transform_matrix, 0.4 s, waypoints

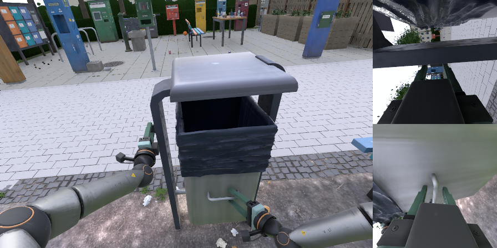R 543 9 499, 85 44 -29, -32 0 -95, 40. L 715 304 727, 100 0 1, 1 -1 -100, 39. Camera 136 163 1124, 83 0 -55, -5 -100 -7
right matrix: 0.413 -0.321 0.852 0.543 -0.899 0.004 0.437 0.009 -0.144 -0.947 -0.287 0.499; gripper: 0.040
left matrix: 0.001 0.006 1.000 0.715 -1.000 -0.012 0.001 0.304 0.012 -1.000 0.006 0.727; gripper: 0.039

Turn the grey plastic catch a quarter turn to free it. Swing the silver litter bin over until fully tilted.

right matrix: 0.416 -0.334 0.846 0.551 -0.897 -0.001 0.441 0.013 -0.147 -0.942 -0.300 0.496
left matrix: 0.003 0.014 1.000 0.742 -1.000 -0.013 0.003 0.305 0.013 -1.000 0.014 0.727; gripper: 0.040
